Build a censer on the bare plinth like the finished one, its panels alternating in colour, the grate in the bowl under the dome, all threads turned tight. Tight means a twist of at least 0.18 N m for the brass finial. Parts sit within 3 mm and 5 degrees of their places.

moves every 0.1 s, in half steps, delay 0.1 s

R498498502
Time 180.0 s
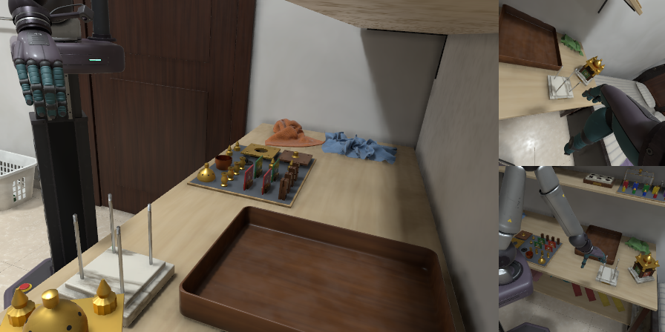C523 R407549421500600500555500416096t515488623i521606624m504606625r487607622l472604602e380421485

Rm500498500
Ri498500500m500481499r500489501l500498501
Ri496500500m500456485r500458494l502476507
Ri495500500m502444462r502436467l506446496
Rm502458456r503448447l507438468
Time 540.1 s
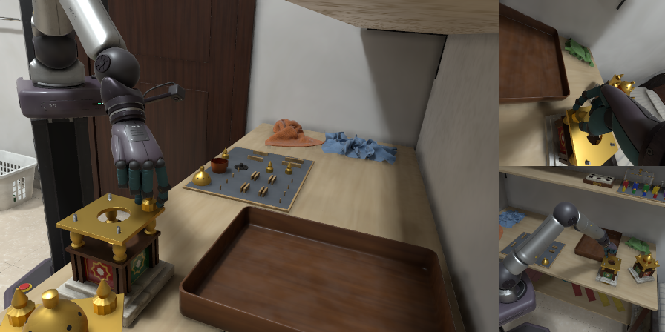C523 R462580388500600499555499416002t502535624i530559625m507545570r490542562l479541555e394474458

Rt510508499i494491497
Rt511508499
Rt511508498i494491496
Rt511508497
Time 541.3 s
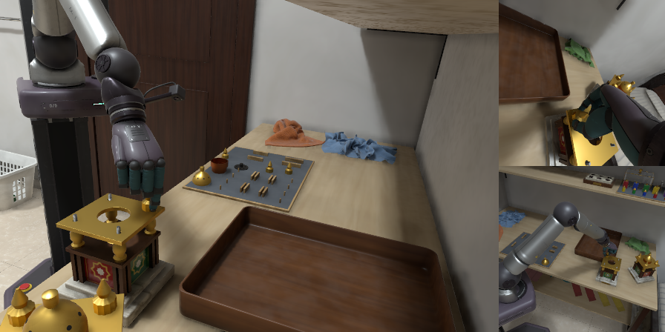C523 R462580388500600499555499416011t517529624i515566626m507545570r490542562l479541555e394474458

Rt492498500i506501500
Rt488502500i512497500
Rt486506500i514494500
Rt490507500i509493500
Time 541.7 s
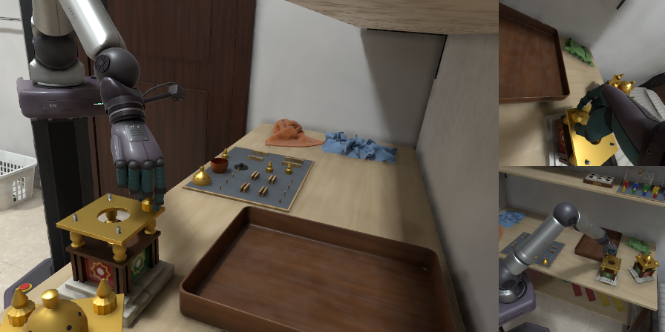C523 R462580388500600499555499416012t505528624i527566625m507545570r490542562l479541555e394474458

Rt498509500i502492499
Rt506512499i496489497
Rt509513498i493487496
Rt510508499i494491497
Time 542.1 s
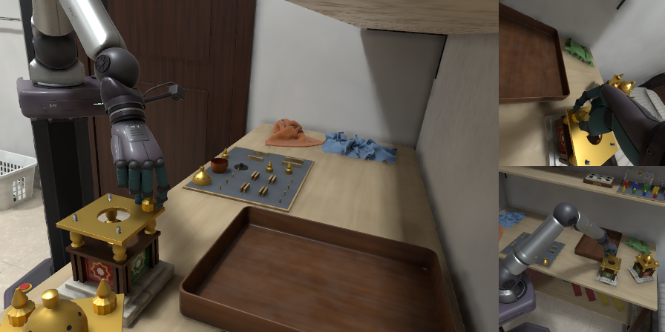C523 R462580388500600499555499416002t502535624i529559625m507545570r490542562l479541555e394474458

Rt511508499
Ri495491497
Rt512509497i495491496
Rt512510497i494491496
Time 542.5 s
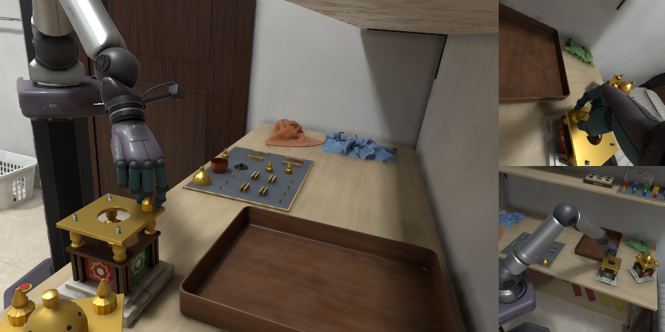C523 R462580388500600499555499416005t506533625i525561626m507545570r490542562l479541555e394474458

Rt512510496i494490496
Ri494489496
Rt509512496
Ri497487496
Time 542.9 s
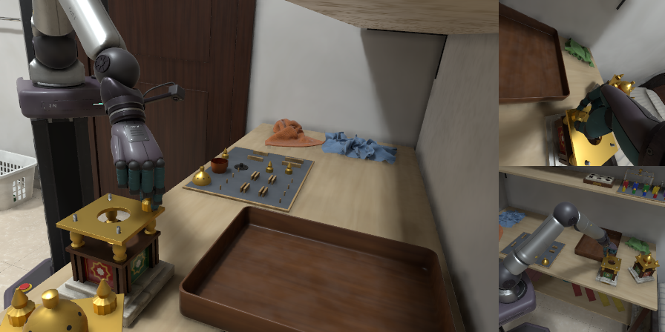C523 R462580388500600499555499416009t513531624i519564626m507545570r490542562l479541555e394474458

Rt502499500i497501500
Rt501496500i499504500
Rt499495500i500504500
Rt496496499i504502499
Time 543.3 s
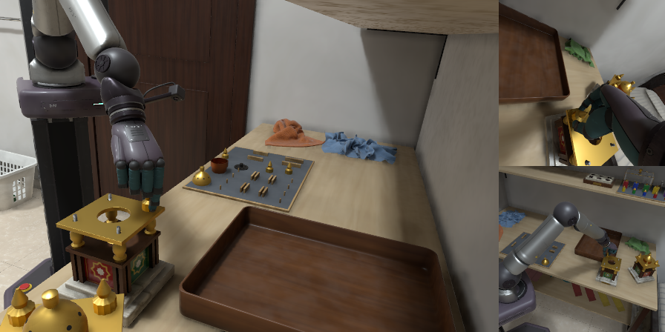C523 R462580388500600499555499416012t516528624i515567626m507545570r490542562l479541555e394474458

Rt490500500i510499500
Rt486505500i513496500
Rt487507500i512494500
Rt495508499i505492499
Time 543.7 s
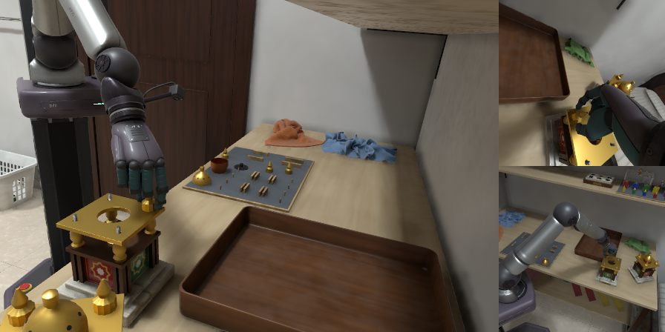C523 R462580388500600499555499416010t502530624i528565625m507545570r490542562l479541555e394474458

Rt503511499i498490498
Rt509513498i494487497
Rt511508499i494490497
hold
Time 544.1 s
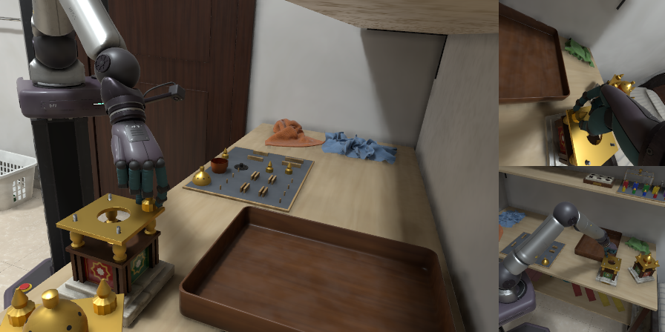C523 R462580388500600499555499416001t503536624i528558625m507545570r490542562l479541555e394474458

Ri495492497
Rt511508498i495491496
Rt511509497i494491496
Rt512509497i494491496
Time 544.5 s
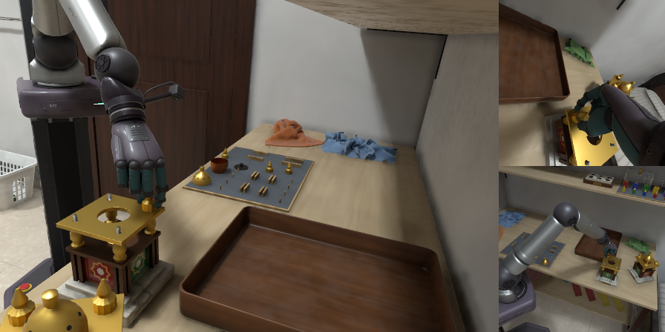C523 R462580388500600499555499416004t506534624i526560625m507545570r490542562l479541555e394474458

Rt512510496i494490496
Ri495489496
Rt509512496i496488496
Rt504512496
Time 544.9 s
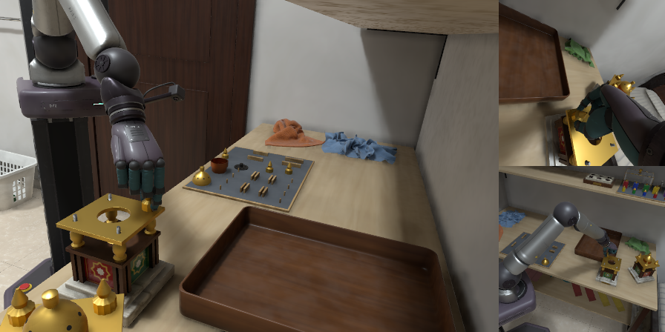C523 R462580388500600499555499416009t514531624i518564625m507545570r490542562l479541555e394474458

Rt502507498i499493498
Rt501498499i500501499
Rt502495500i500504500
hold
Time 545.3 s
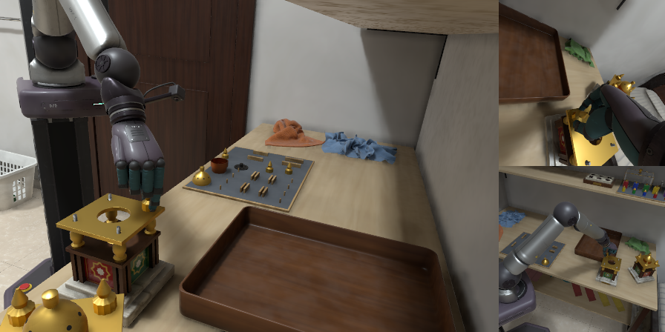C523 R462580388500600499555499416012t516529624i515567625m507545570r490542562l479541555e394474458

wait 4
Rt499499500m500500502r500500502l500500501
Rt498499500l500500503
Rl500500502
R498500500m500500502r500500502l500500502
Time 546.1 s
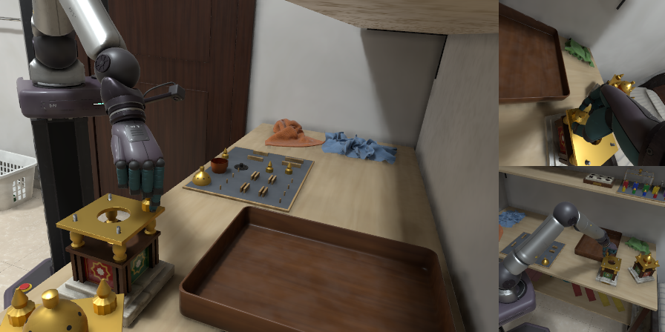C523 R462580388500600499555499416016t516525624i515569625m507545571r490542563l478540557e394474458

R498502500r500499501l500499501
R500504500500498502500r500499501
R500506500m500499501r500499501
Rl501500501
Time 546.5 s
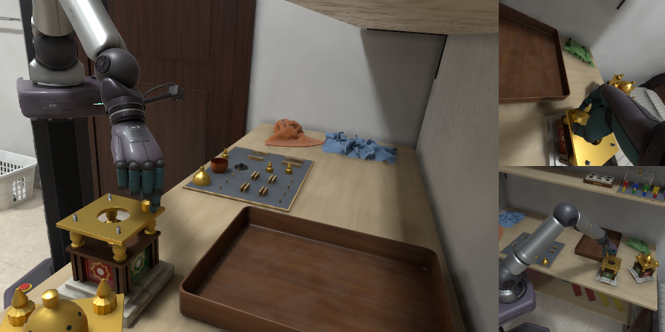C523 R462581388500600499555499416017t515525624i515569625m507545573r490541565l478540559e394474457

Rr500499501l501500501
Rm499500501
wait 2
Rt500504500i500496500
hold
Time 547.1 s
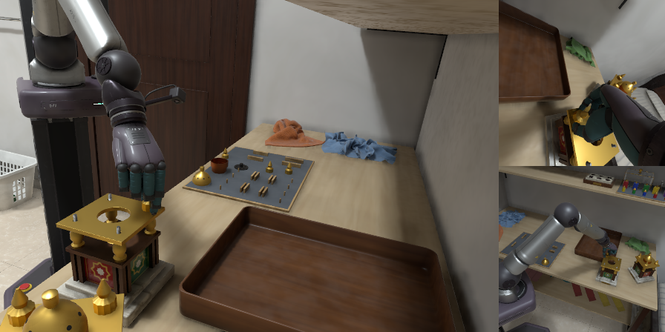C523 R462581388499600499555500417016t515525624i515569625m506544574r490540566l479539560e394475457

Ri500495500
Rt500503500i500495500
Rt500500501i499500500
Rt500503500i500496499m500500499
Rt500507498i501492497m500500497r500500497l500500498
Rt501511497i502488497
Ri502489497m500500497r500500497l501500497
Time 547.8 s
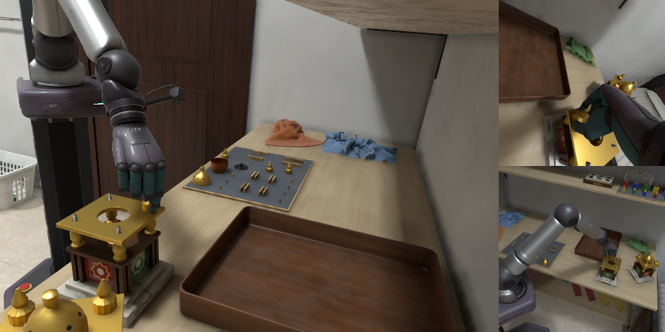C523 R462582388499600500555500417010t515529624i515564625m506544572r490540564l479539558e394475457

Rt501511497i502488497m500500497r500500497
Rm500500497r500500497l501500498
Rm500500497r500500497l500500498
Rm500500497r500500497l500500498
hold
